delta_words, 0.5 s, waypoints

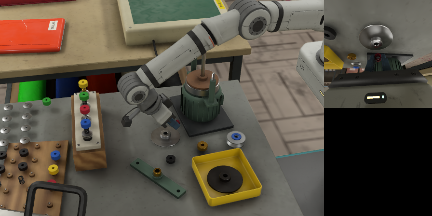R 31 974 1103, 50 81 30, -51 0 86, 19. Base. Camera 1020, 0 64 77, 100 0 0

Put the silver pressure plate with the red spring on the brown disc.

R left 2 up 6 near 1 tipnear 5 cw 19 tipleft 14 close 19
